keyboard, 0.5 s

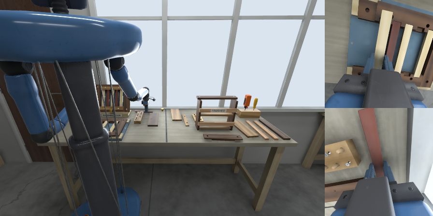R -170 628 1439, 0 100 0, 5 0 100, 27. L -594 567 1061, 5 95 32, 100 -5 -1, 27. Base. Camera 648, 0 38 92, 100 0 0

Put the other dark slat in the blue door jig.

R> a12 r58 s38 e16 x27 L> a2 f24 i1 l6 x27
